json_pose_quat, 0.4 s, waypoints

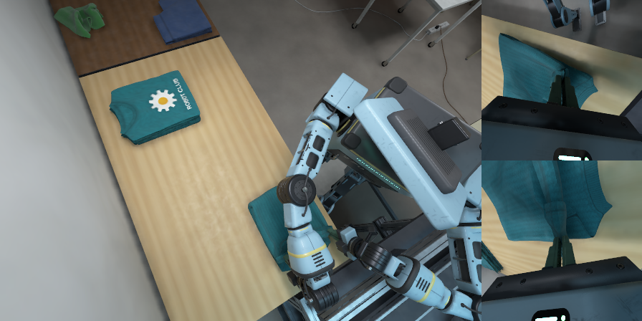R 544 -33 82, -20 -39 -90, 39 81 -43, 5. L 350 59 81, -19 -39 -90, 38 82 -43, 4. Base. Camera 665 -307 1005, -33 -11 -94, -60 79 12
{"right": {"position": [0.544, -0.033, 0.082], "rotation": [0.054, -0.217, -0.950, 0.216], "gripper": 0.005}, "left": {"position": [0.350, 0.059, 0.081], "rotation": [0.049, -0.213, -0.952, 0.215], "gripper": 0.004}, "base": [0.000, 0.000, 0.000]}

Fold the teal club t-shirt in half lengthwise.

{"right": {"position": [0.544, -0.033, 0.080], "rotation": [0.054, -0.217, -0.950, 0.218], "gripper": 0.000}, "left": {"position": [0.350, 0.060, 0.080], "rotation": [0.051, -0.213, -0.951, 0.218], "gripper": 0.000}}
